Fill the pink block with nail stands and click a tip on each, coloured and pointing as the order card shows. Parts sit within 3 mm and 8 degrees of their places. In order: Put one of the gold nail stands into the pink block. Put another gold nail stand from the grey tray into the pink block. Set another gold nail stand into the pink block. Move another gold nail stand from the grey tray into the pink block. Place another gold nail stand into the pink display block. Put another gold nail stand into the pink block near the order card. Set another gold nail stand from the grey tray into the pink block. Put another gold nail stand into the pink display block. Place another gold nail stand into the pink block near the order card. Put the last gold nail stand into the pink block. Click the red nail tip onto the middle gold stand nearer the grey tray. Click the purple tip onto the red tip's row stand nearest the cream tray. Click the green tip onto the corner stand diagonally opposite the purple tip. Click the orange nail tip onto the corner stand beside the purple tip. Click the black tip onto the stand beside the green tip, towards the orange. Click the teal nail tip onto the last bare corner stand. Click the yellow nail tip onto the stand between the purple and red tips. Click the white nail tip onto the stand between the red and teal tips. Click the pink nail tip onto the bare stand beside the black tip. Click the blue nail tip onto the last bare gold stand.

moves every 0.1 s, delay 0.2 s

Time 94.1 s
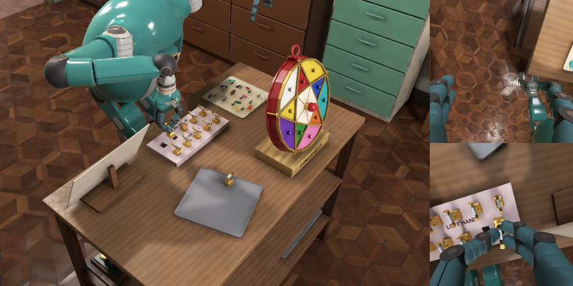C543 R462742532500600500427500431000t500490644i512506646m488508646e386682524 L552718695501600500450500413126t500575645i512426647m488426647e520680759

R497513502500495501500
R499506501
R500502500
hold
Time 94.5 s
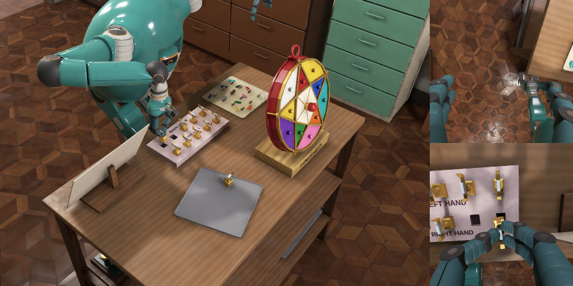C543 R458750534500600500438500422000t500490644i512506646m488508646e384683524 L552718694501600500450501413126t500575645i512426647m488426647e520680759

hold
R501503500497504502500
R501507499495507504500
R500508500497506503500
